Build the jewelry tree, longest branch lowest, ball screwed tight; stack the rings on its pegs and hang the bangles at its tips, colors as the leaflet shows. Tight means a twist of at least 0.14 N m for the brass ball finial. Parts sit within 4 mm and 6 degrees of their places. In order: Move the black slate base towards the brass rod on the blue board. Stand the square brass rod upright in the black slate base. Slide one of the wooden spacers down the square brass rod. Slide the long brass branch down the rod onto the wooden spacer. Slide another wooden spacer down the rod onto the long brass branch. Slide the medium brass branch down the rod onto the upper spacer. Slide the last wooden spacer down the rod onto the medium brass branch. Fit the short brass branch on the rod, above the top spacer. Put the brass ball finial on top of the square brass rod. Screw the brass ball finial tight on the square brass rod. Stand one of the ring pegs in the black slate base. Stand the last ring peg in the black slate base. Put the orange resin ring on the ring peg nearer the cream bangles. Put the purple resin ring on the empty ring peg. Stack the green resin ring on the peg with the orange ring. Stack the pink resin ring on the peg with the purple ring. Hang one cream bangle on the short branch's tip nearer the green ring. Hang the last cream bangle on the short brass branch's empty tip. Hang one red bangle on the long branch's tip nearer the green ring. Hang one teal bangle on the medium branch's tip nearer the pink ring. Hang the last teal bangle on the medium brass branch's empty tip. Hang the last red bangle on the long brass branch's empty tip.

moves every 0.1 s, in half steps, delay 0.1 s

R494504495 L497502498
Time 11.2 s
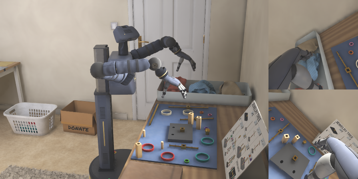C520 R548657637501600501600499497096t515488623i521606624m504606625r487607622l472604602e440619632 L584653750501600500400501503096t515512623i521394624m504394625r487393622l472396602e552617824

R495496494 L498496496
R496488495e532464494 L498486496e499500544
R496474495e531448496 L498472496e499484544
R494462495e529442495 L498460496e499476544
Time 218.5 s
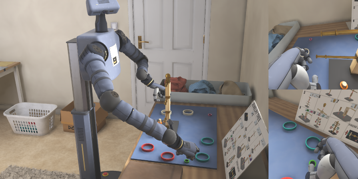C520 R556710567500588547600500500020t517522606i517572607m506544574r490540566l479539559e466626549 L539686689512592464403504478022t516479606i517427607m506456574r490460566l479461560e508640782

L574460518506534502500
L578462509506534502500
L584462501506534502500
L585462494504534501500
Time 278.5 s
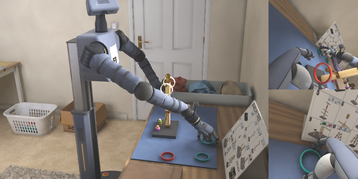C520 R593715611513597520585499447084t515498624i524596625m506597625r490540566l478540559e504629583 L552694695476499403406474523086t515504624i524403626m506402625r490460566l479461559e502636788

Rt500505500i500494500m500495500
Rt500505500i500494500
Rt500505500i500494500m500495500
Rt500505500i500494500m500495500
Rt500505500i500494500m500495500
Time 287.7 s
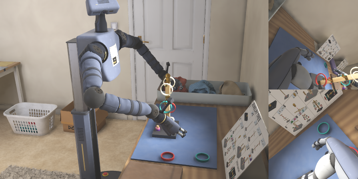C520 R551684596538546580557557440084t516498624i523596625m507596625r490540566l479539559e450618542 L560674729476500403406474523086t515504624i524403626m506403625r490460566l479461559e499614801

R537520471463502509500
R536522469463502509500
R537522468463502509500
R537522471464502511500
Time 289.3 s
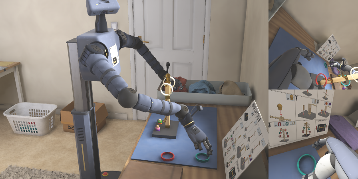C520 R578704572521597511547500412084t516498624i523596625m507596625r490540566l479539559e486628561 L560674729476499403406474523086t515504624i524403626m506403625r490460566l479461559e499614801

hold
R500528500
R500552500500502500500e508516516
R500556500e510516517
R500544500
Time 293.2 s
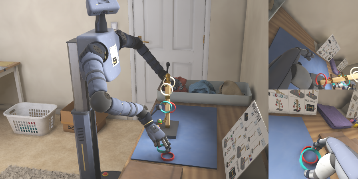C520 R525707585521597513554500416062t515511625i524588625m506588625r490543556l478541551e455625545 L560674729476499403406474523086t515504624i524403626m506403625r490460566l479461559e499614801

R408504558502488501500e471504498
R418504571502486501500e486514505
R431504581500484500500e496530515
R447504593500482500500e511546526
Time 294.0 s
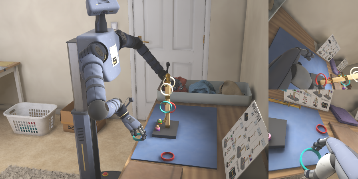C520 R496707619517597517572500431062t515511625i524588625m506588625r490543556l478541551e453640553 L560674729476499403406474523086t515504624i524403626m506403625r490460566l479461559e499614801

R518504609502478501500e555554567
R525504607500476500500e557546571
R527504606500476500500e557538573
R530502606500476500500e556530575
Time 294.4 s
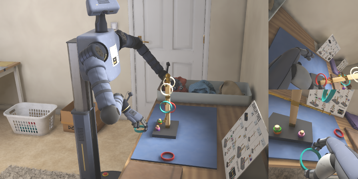C520 R499708643513597520583500445062t515511625i524588625m506588625r490543556l478541551e465652568 L560674729476500403406474523086t515504624i524403626m506403625r490460566l479461559e499614801

R534502604500476500500e555522577
R537502603501474498500e554514574
R538502602503472500500e554506571
R542502600502470501500e552498570
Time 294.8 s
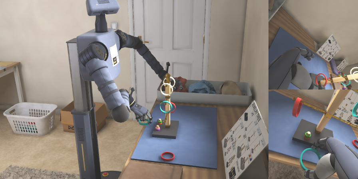C520 R506708667510597522592500461062t515511625i524588625m506588625r490543556l478541551e477658585 L560674729476499403406474523086t515504624i524403626m506403625r490460566l479461559e499614801

R548502599500468500500e552492567
R552502594500466500500e553484563
R555502589500464500500e553476555
R561502582503462500500e551470549
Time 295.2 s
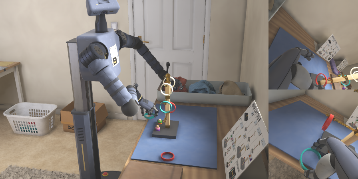C520 R516708689504597523599500485062t515511625i524588625m506588625r490543556l478541551e488656601 L560674729476499403406474523086t515504624i524403626m506403625r490460566l479461559e499614801

R563502573503462500500e549466542
R562502567501464498500e541468541
R559506565501466498500e520486543
R547518551502472501500e498506539
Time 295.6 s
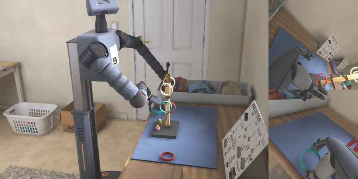C520 R529708706497597524599500513062t515511625i524588625m506588625r490543556l478541551e498650611 L560674729476499403406474523086t515504624i524403626m506403625r490460566l479461559e499614801

R530532533502480501500e487514530
R516534515501490498500e481518518
R504530501e481518508
R498522496
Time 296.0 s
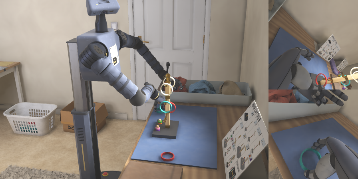C520 R536713715493597523596500529062t515511625i524588625m506588625r490543556l478541551e496652619 L560674729476499403406474523086t515504624i524403626m506403625r490460566l479461559e499614801

hold
hold
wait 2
R500504500t501524497i499487500m500488499
Rt500499500i500499500m500499500e494506501
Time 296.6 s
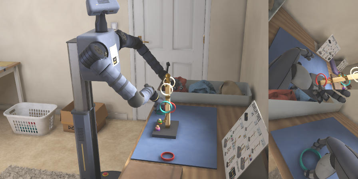C520 R536715715493597523596500528062t515511625i524588625m506588625r490543556l478541551e494654619 L560674729476499403406474523086t515504624i524403626m506403625r490460566l479461559e499614801

Rt500499500i500502500m500501500
Rt500498500i500503500m500503500
Rt500498500i500504500m500504500
Rt500491499i500507500m500509500r500499502l500499501
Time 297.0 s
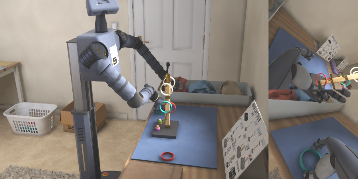C520 R536716715493597523596500528068t514507624i524590625m506589625r490543556l478541551e494655619 L560674729476499403406474523086t515504624i524403626m506403625r490460566l479461559e499614801

Rt501486499i500510500m500517500r500497503l501497503
Rt501490500m500517500r500498506l501498505
Rt500496500i500501500m500514500r500499504
Ri500497500
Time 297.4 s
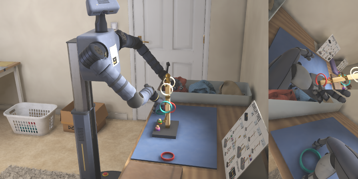C520 R536716714494597523596500528093t515495624i524601625m506604625r490540559l479539554e493655619 L560674729476499403406474523086t515504624i524403626m506403625r490460566l479461559e499614801

R500502500t500502500r500500502l500501503
Rm500499500r500500502
Rm500498500r500500502l500500503
Rm500496500r500500502
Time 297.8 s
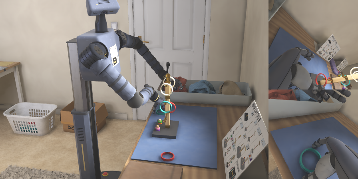C520 R536716714493597523596500528093t515496624i524598625m506611625r490540563l478540558e493655619 L560674729476499403406474523086t515504624i524403626m506403625r490460566l479461559e499614801

Rm500495500r500500502e497502500
Rm500495500r500500502e492508501
R500502500m500495500
Rm500496501
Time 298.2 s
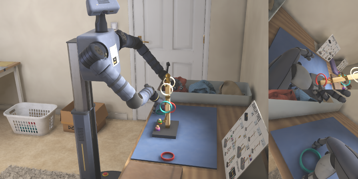C520 R536716715493597523596500528090t515497624i524598625m506605625r490540565l478539559e492656620 L560674729476499403406474523086t515504624i524403626m506403625r490460566l479461559e499614801

R500500500m500497501
hold
L497506498504500498500t500499500i500501500
L491510496512502494500
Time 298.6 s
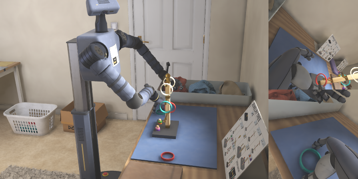C520 R536715715493597523596500528088t515496624i524598625m506602625r490540566l478539559e492656620 L560674729476500403406474523086t515504624i524403626m506403625r490460566l479461559e499614801

R500488500 L484516491522504491500
R498462499 L480520487528504489500
R483452490500502500500m500498500 L477522487532504487500
R453462472500506500500m500496500 L477522487534504485500
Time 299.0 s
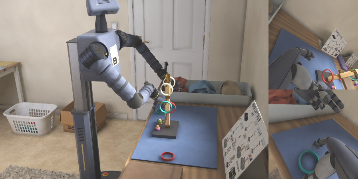C520 R536710714494597524596500528088t515496624i524598625m506601626r490540566l478539559e493655619 L557678727474519405405477521084t515503624i524404626m506403625r490460566l479461559e497611803

R436480449502510501500 L478522486534504485500
R440494424502510501500e465514423 L476522485534506485500
R449502409500510500500e464506412 L476522485534506485500
R455506403502510501500e459502409 L478522483534504485500
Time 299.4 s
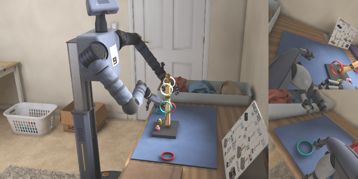C520 R524705701495597525598499521086t515496624i524598625m506598626r490540566l478539559e487658606 L551684724474545414404483520084t515503624i524404626m506403625r490460566l479461559e495607805

R457506402502510501500e454498408 L476522485534504485500
R457504402500508500500e450490410 L475522486534504485500
R460504410500508500500e452484418 L475524483534504485500
R465504421502508501500e455482431 L475524483534506485500
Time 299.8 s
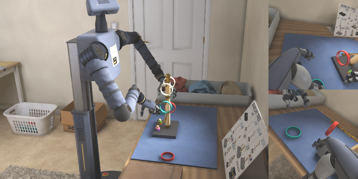C520 R514705680497597526599499514086t515496624i524598625m506598626r490540566l478539559e477658586 L547689721478568430403488519084t515503624i524404626m506403625r490460566l479461559e494605805

R474504438502508501500e463486447 L476524485534506485500
R484504458502510501500e473490467 L476526485534504485500
R490504477 L472528484534504485500
R494502491 L474528485534504485500
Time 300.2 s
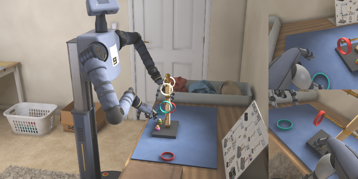C520 R509706668498596527600499508086t515496624i524598625m506598626r490540566l478539559e468655574 L542695718485585450402494520084t515503624i524404626m506403625r490460566l479461559e496605805

L475528483531504486500
L479528484528504489500
L484528488522504491500
L489530492515502494500
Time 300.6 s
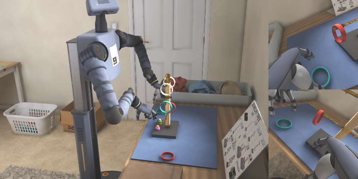C520 R509705667498596527600500508086t515496624i524598625m506598626r490540566l478539559e467655573 L537701716492595471403499523084t515503624i524404626m506403625r490460566l479461559e499612802

L492524497508502496500
L497512500
hold
hold
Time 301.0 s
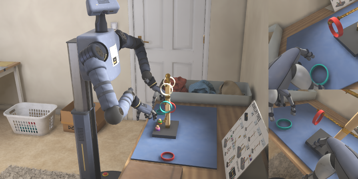C520 R509706667498596527600500508086t515496624i524598625m506598626r490540566l478539559e467655573 L536705715494597476403500524084t515503624i524404626m506403625r490460566l479461559e501616800

L502528501
L504550501500498500500
L504554501
L502546501e508518489
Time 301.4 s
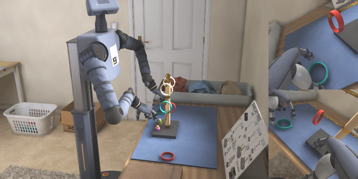C520 R509706667498596527600500508086t515496624i524598625m506598626r490540566l478539559e467655573 L537711716494597476403500523084t515503624i524404626m506403625r490460566l479461559e501620798

L500528500
hold
L497506500
Lt500495500i500503500m500505500
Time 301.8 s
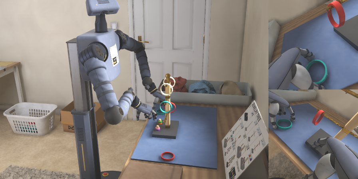C520 R509705667498596527600499508086t515496624i524598625m506598626r490540566l478539559e467655573 L537715716495597476403501523084t515503624i524404626m506404625r490460566l479461559e502623797

Lt500494500i500504500
Lt500494500i500504500
Lt500494500i500504500m500506500
Lt500494500i500504500
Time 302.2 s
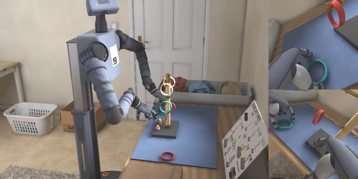C520 R509706667498596527600500508086t515496624i524598625m506598626r490540566l478539559e467655573 L537716716495597476403501523075t515497624i524408626m507406625r490460566l479461559e502623797

Lt500494500i500504500m500506500
Lt500495500i500504500m500505501
Lt499500500i500499500m500505501
Lt500501500m499505501
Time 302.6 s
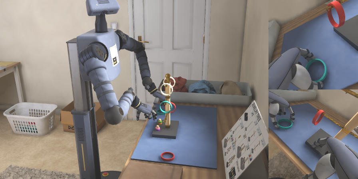C520 R509706667498596527600500508086t515496624i524598625m506598626r490540566l478539559e467655573 L537716716495597476403501523067t515492624i524411625m507410625r490460566l479461559e502623797

hold
Lt500498500m499501500
Lt501481499i499509500m500508499r500500499l500499499
Lt502465494i499517499m499517497r500500497l501500497
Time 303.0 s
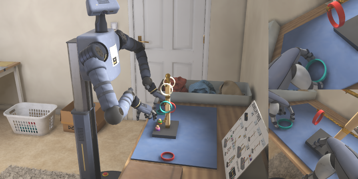C520 R509706667498596527600500508086t515496624i524598625m506598626r490540566l478539559e467655573 L537715715495597476403501523068t515493624i524410626m506410625r490460566l479461559e502623797

Lt503456488i498524498m499524495
Lt503457489r500500497l501500497
Lt504456487i498525497m500525495r500500497l501500497
hold
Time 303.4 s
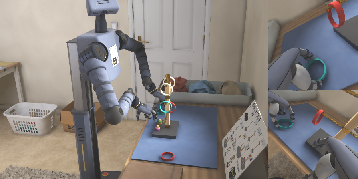C520 R509706667498596527600500508086t515496624i524598625m506598626r490540566l478539559e467655573 L537716715495597476403501523063t515489624i524411625m506411625r490460562l479461556e502623797

Lr500500497l500500498
hold
L497500500m499525495r500499497l500499498
L497480500
L501456498497502500500
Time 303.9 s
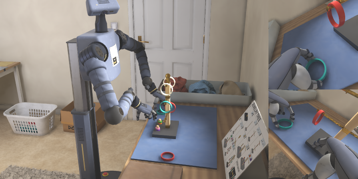C520 R509706667498596527600500508086t515496624i524598625m506598626r490540566l478539559e467655573 L537715716495597476403500523063t515489624i524412625m506412625r490460559l479461553e502623797

L506446492484506501500m500524495r499499498l500499499
L510448487471508498500
L514458485466508499500
L514468485464508501500r500498499l500499499
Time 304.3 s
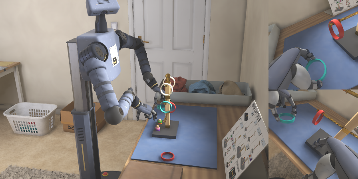C520 R509706667498596527600500508086t515496624i524598625m506598626r490540566l478539559e467655573 L538704714494594466404503526063t515489624i524412625m506412625r490459557l479459552e500616800

L511474486464508498500
L509476484466508499500
L505482486474508501500
L504490491483504500500
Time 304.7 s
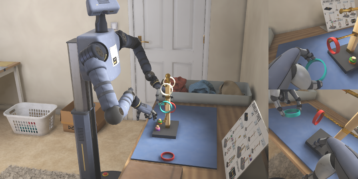C520 R509706667498596527600500508086t515496624i524598625m506598626r490540566l478539559e467655573 L540698710492583445405511530063t515489624i524412625m506412625r490457556l478458551e495615803

L504496495488502499500
L502492481487506500500
L501488468484508498500e444562488
L506492489488504499500e416576482
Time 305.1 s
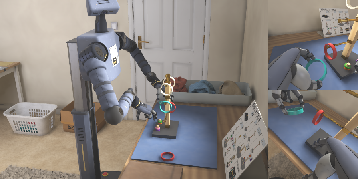C520 R509705667498596527600500508086t515496624i524598625m506598626r490540566l478539559e467655573 L541695707490576436406515532063t515490624i524412625m506412625r490457556l478458551e487622803

L508498519490498500500e401572475
L511492518482500501500e413572462
L514482498470506500500e439574448
L514478485464508498500
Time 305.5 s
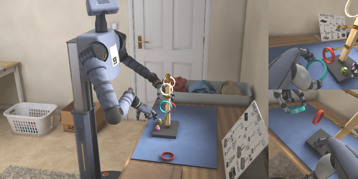C520 R509705667498596527600500508086t515496624i524598625m506598626r490540566l478539559e467655573 L542692706487567427407518533063t515490624i524412625m506412625r490457556l478458551e468640796

L513476482464508498500
L512476484466508499500
L512478484466510499500
L512478484464510498500
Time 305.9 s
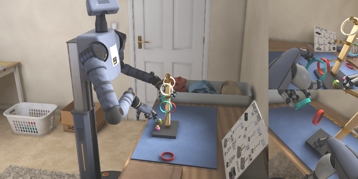C520 R509706667498596527600500508086t515496624i524598625m506598626r490540566l478539559e467655573 L544686703484548414409527532063t515490624i524412625m506412625r490457556l478458551e462653784

L513478482463508499500
R500502500500502500500 L513478480464508501500
L513478480466510499500
L512478481466510499500
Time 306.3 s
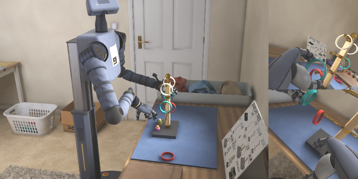C520 R509706667498596527600500507086t515496624i524598625m506598626r490540566l478539559e467655573 L547679698477520405412538529063t515490624i524412625m506412625r490457556l478458551e466661774

L513478480466510499500
L513476480466508499500e525524451
L511476478467508500500e523522450
L509480472472508501500
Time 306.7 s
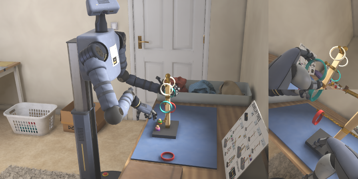C520 R509705667499596527600500507086t515496624i524598625m506598626r490540566l478539559e467655573 L550672694470495405415546524063t515490624i524412625m506412625r490457556l478458551e472667763

L505484466477506500500
L498492463
L494500468496502499500
L495502484
